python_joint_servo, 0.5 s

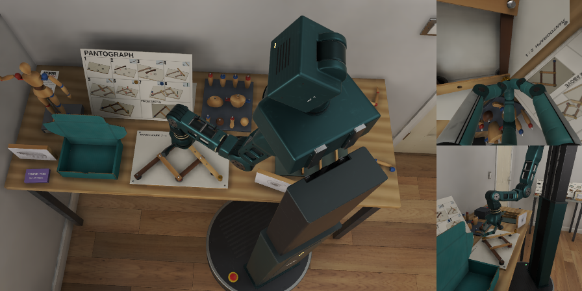R joints -28 10 85 9 -104 42, 432 158 863, 44 -10 -89, 87 -20 46, 0, tips 0 -4 151, 8 4 154, -8 5 153. Torso joints 812. Base. Camera -245 355 2328, 36 -19 -92, -48 -88 0
arm.servo_j([-0.490, 0.166, 1.475, 0.153, -1.812, 0.737])
arm.gripper.move(0.000)
arm.move_thumb(0.000, -0.004, 0.151)
arm.move_index(0.008, 0.004, 0.154)
arm.move_middle(-0.008, 0.005, 0.153)
torso.move(0.812)
base.move(0.000, 0.000, 0.000)

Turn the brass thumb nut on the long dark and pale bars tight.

arm.servo_j([-0.511, 0.302, 1.263, 0.238, -1.492, 1.852])
arm.move_thumb(0.000, 0.001, 0.149)
arm.move_index(-0.004, -0.002, 0.147)
arm.move_middle(0.003, -0.001, 0.148)
